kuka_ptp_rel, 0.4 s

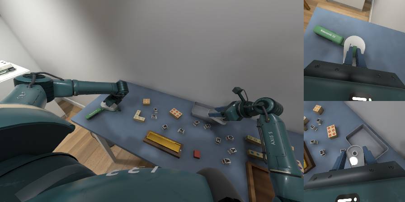R joints 37 11 -17 79 -130 81 -44, 591 -86 950, 31 60 -74, 89 -45 0, 51. L joints 66 62 -93 90 -136 91 129, 438 506 894, -2 66 -75, 100 2 0, 11. Torso joints 466. Base. Camera 103 36 1398, 65 32 -69, 44 -90 0

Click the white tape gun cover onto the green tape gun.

R: PTP_REL {A1 -0.11, A2 0.06, A3 0.04, A4 0.12, A5 0.04, A6 -0.02, A7 -0.03}
R: GRIP(40.9)
L: PTP_REL {A1 0.62, A2 0.67, A3 0.44, A4 1.11, A5 0.22, A6 0.99, A7 -0.38}
L: GRIP(0.0)
